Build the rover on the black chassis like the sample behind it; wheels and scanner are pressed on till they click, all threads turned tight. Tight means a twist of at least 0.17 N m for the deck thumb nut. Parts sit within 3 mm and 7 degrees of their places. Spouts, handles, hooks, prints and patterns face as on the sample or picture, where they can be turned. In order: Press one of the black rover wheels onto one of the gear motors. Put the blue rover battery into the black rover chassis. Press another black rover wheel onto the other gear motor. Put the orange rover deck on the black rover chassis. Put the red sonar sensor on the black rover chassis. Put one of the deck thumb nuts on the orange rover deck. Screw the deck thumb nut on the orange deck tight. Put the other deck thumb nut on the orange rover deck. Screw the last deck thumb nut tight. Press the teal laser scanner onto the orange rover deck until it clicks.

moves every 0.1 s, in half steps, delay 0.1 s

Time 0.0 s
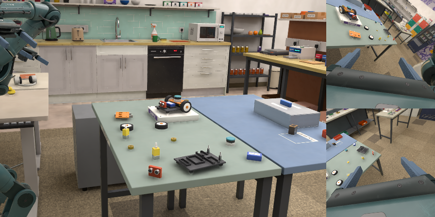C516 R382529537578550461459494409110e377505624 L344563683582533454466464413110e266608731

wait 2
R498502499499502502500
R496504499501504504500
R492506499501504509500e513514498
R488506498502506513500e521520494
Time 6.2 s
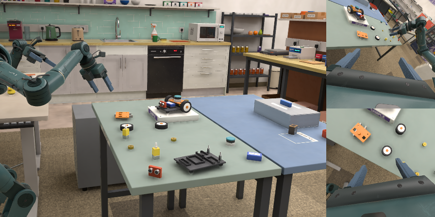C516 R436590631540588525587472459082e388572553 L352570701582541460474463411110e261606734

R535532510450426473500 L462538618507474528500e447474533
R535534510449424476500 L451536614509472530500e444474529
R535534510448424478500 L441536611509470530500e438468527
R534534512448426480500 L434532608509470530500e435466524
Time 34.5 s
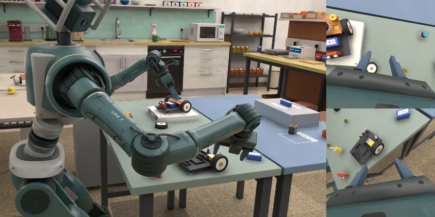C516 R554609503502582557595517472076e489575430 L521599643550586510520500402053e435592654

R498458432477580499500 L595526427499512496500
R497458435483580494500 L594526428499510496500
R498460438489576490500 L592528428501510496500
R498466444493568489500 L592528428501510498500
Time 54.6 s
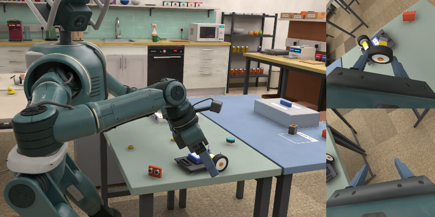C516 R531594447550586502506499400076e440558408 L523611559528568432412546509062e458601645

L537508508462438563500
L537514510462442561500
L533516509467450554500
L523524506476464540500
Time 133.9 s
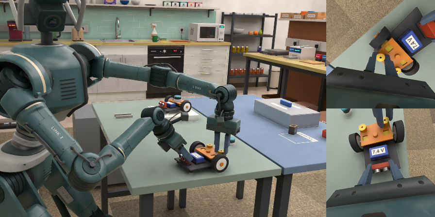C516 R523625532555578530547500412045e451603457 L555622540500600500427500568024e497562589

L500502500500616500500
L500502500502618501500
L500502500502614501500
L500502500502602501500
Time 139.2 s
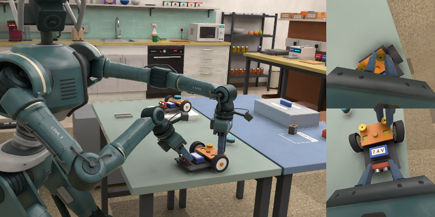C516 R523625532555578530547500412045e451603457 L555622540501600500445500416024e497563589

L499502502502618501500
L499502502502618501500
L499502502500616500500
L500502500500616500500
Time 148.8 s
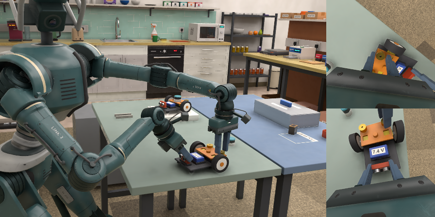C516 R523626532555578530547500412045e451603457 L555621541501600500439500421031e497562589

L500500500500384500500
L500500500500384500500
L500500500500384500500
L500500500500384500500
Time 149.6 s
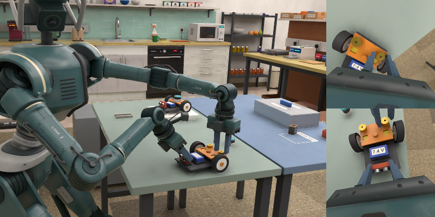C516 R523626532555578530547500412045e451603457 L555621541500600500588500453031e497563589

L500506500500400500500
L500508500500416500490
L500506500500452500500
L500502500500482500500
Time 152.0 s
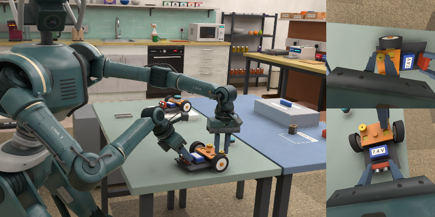C516 R523626532555578530547500412045e451603457 L555623540500600500400500504024e497562589

L500502500500610500500
L499502502500610500500
L500502500500612500500
L500502500500612500500
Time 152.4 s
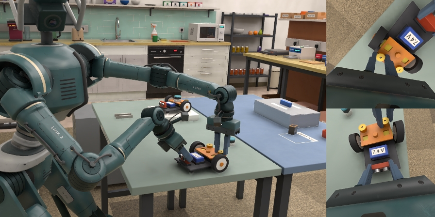C516 R523625532555578530547500412045e451603457 L555623540500600500435500576024e497562589

L500502500500612500500
L500502500500608500500
L500502500502598501500
L502500501502582501500
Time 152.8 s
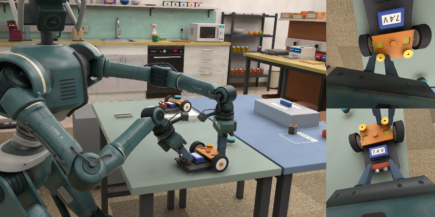C516 R522625532555578530547500412045e451603457 L555623540500600500507500600023e497561589

L502500501500548500500
hold
hold
hold
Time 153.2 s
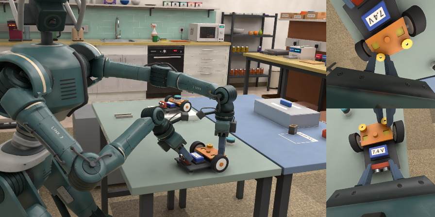C516 R522625532555578530547501412045e451603457 L555623540500600500527500596023e497561589

L499500502500532500500
L499500502500556500500
L499500502500542500500
hold
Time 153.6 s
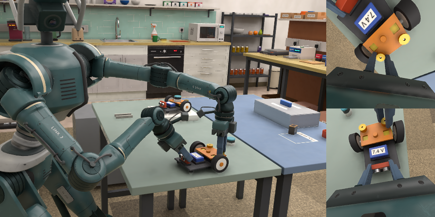C516 R522625532555578530547501412045e451603457 L555623540500600500550500586024e497561589

hold
R500500500500500500513 L500500500502502501510
L500500500502502501507
hold
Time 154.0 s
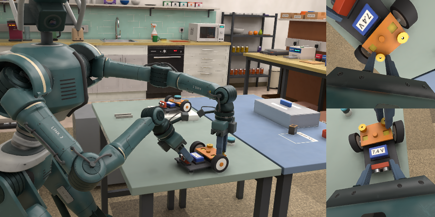C516 R523625532555578530547501412058e451603457 L555623541500600500552500586031e497561589

hold
hold
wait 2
R495482496 L503482505499492497500
R491460489499502502500 L504466512499482497500
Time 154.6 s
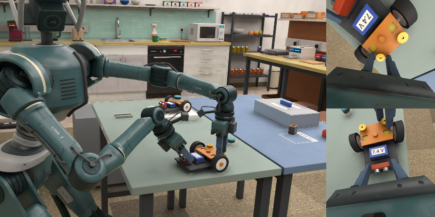C516 R522624532555578530547501412058e451603457 L555622541501600500550500587031e498560589

R486434472501504503500 L510462527497456495500
R483420452501506504500 L512472538495430490527
R477416431499510504500 L517480550491412489500
R475420418498514506500 L517486554487406487500
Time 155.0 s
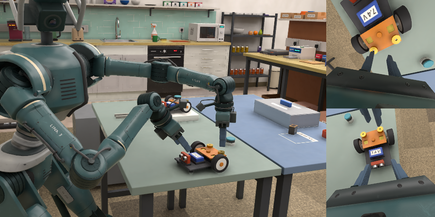C516 R518608522555579527542502409058e452597450 L558615549507600498506502600046e497558600

R473430406498516506500 L519492555483404488500
R472438397498516506500e483476446 L519496555480402489500
R471446393498518506500 L519498555478402490500
R472452391497520508500 L517500554475404492500
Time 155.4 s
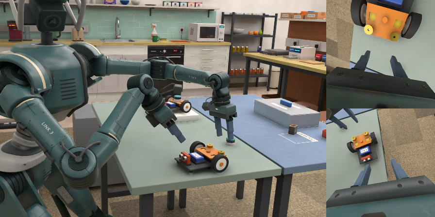C516 R512594501555581520531503405058e449592438 L562613561519598494439517577058e495558613

R471458387497520508500e462460426 L517502554473404493500
R469464386498520506500e451454420 L519502555470404494500
R468470383498520506500e441462425 L519502555468406493500
R468476382498520506500e430454426 L519506555464406494500
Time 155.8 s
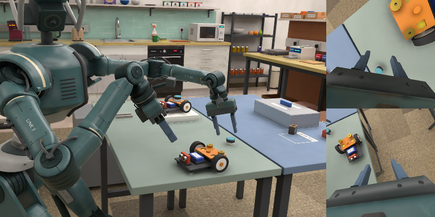C516 R505586476553584511516503401058e439583422 L566614573530595490406531514058e490561625

R470482382498520506500e422454431 L518506553461408495500
R469486380498522506500 L517508554459408497500
R470496382499520504500 L519508555456412498500
R469502380499520504500 L519512555454414499500
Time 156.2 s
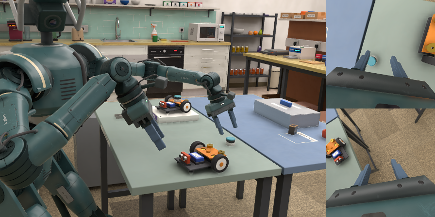C516 R498583451551586502500502400058e420575409 L570615585541590486422527443058e485564634

R468510382497522503500 L517516550456418500500
R470520384497522503500 L514520545458428500500
R475534394497520501500 L510524533468448500500
R477544406497516501500 L507526522481470500500
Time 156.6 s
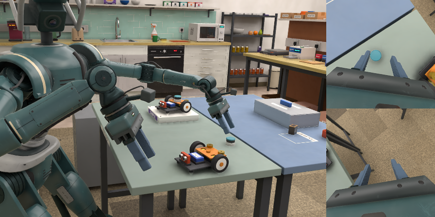C516 R491587426550587493485501401058e400567404 L573620595549585483462503407058e480568639

R484544435499512502500 L504518506492488499500
R491536465
R496524488 L500500500
hold
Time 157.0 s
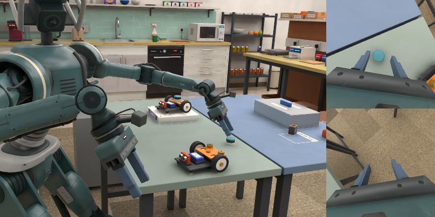C516 R489595416548587490479500402058e391561403 L574622595550585483467500405058e479569639

R500500500
hold
L502502501
L511514499
L517530499499498502500
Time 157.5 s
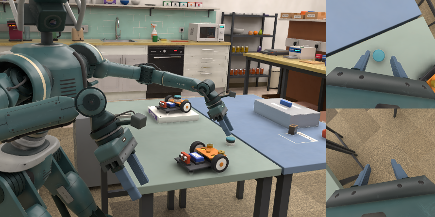C516 R489595416548587490479500402058e391561403 L574622596550585483467500405058e480569639

L513538500
L506536500
L502522501
hold
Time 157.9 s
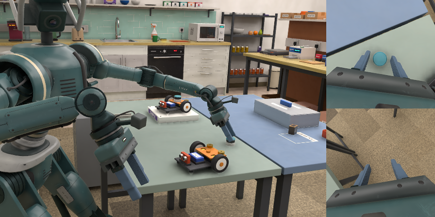C516 R489595416548587490479500402058e391561403 L576630595550585483468500405058e481572636

L500500500
L500500500500500500470
hold
hold
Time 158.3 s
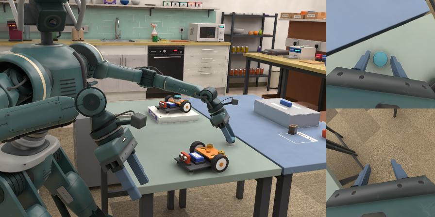C516 R489595416548587490479500402058e391561403 L576630596550585483468500405048e481572636

hold
hold
hold
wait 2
L497482497
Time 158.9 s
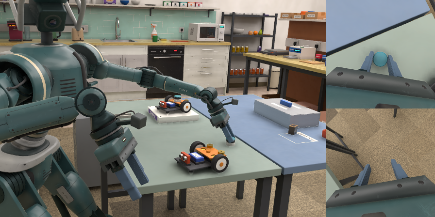C516 R489595416548587490479500402058e391561403 L576630596550585483468500405038e481572636

L491464489500502500500
L474450466500506500500
L455446440500508500500
L442450423502510501500
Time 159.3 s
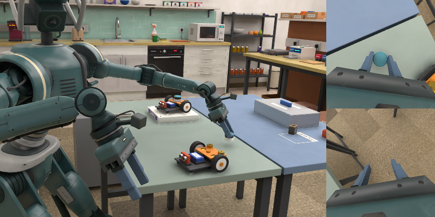C516 R489595416548587490479500402058e391561403 L571620588549585481465500406038e480569638

L436458415502512501500
L432466409500512500500
L430470409500514500500
L428474406500514500500
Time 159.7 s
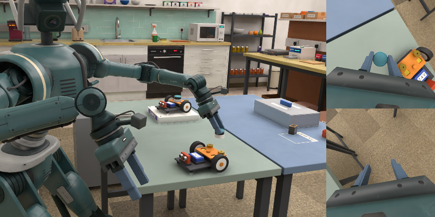C516 R489595416548587490479500402058e391561403 L556612569548585478456501410038e481567638

L430480407499514502500
L435488412497512501500
L444498424498510499500
L460514449500508500500
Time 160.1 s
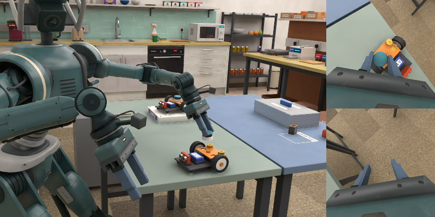C516 R489595416548587490479500402058e391561403 L542609550546585473449500414038e484568633

L479522474
L492518491
hold
hold
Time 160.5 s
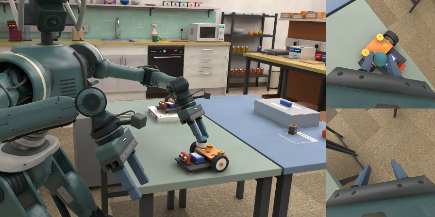C516 R489595416548587490479500402058e391561403 L539613547545585472447500415038e485570631

hold
L515502494
L528504486e513494481
L529510482
L523516487
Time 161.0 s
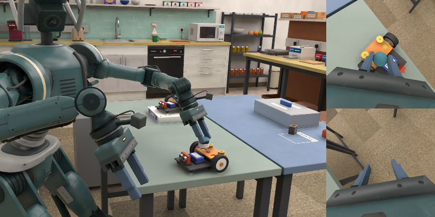C516 R489595416548587490479500402058e391561403 L543613545545585472447500415038e487570628

L513518494
L505514497
L500512500
L500512500
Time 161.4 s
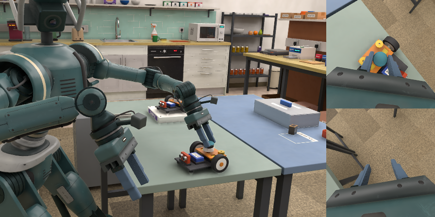C516 R489595416548587490479500402058e391561403 L546617543545585472447500415038e487571626

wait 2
L500500500
hold
L500502500
L500512500
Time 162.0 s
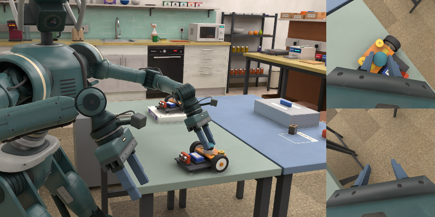C516 R489595416548587490479500402058e391561403 L546618544545585472447500415038e487572626

L500524500
L500540500500500500500
L501550498
L500554500
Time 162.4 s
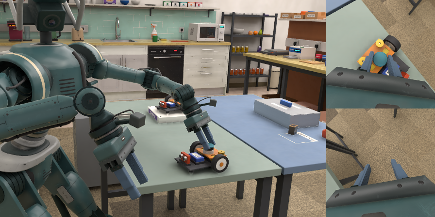C516 R488594417549587490480500402058e391561403 L546618544547583471447500415038e487573627

hold
hold
hold
L500532500
L500514500
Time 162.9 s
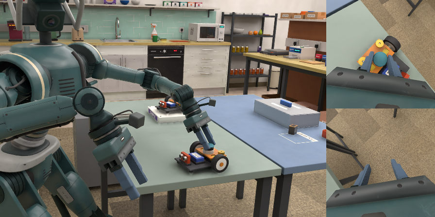C516 R488594416549587490479500402058e391561403 L546618544548583470447500415038e487573627

L500502500
L500496500
L501494498
hold
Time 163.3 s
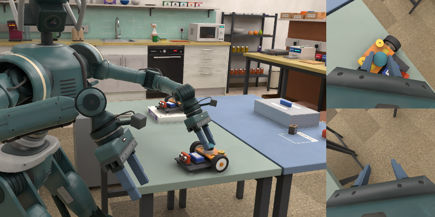C516 R489595416548587490479500402058e391561403 L546618544545585472447500415038e487572626

hold
hold
L500498500
L500500500498500499513
hold
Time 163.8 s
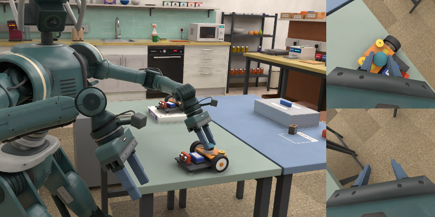C516 R489594416548587490479500402058e391561403 L546618544545585472447500415038e487572626

L497500501
hold
hold
hold
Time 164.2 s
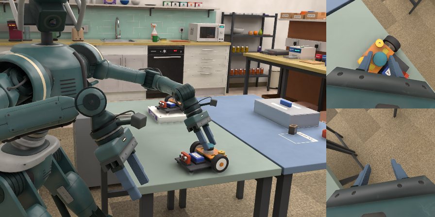C516 R489594416548587490479500402058e391561403 L546618544546584471447500415051e487572626

hold
hold
L497484503
L490462509
L480438527
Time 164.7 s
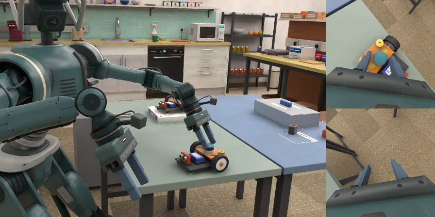C516 R489595416548587490479500402058e391561403 L545614544545584471447500415051e487571627

L474422546502500501529
L470418564
L467420578
L465430583
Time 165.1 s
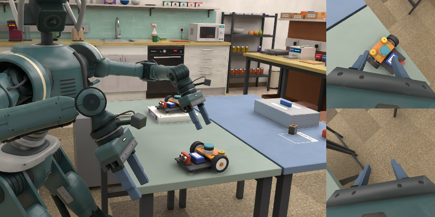C516 R489595416548587490479500402058e391561403 L538597557546585472447500415074e481563639

L467438579
L475454561e456472548
L484472541
L493488521
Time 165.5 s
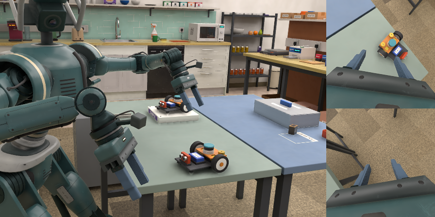C516 R489594416548587490479500402058e391561403 L533587571546584472447500415080e472557650

hold
hold
hold
L500500500
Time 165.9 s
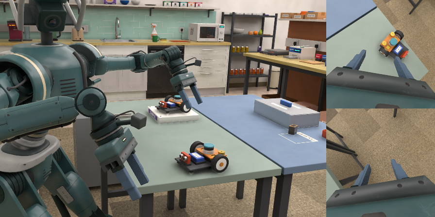C516 R489595416548587490479500402058e391561403 L533586572545585472447500415080e471557650

hold
hold
hold
hold
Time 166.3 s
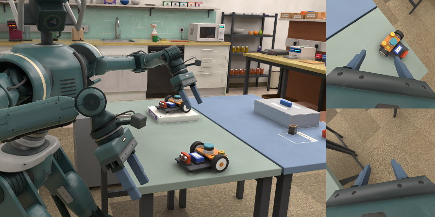C516 R489595416548587490479500402058e391561403 L533586572545585472447500415080e471557650

hold
hold
hold
hold
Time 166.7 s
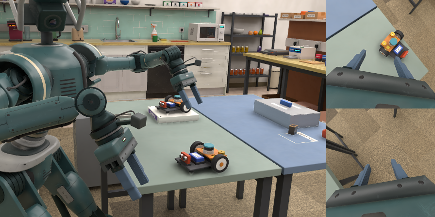C516 R489595416548587490479500402058e391561403 L533586572545585472447500415080e471557650

done
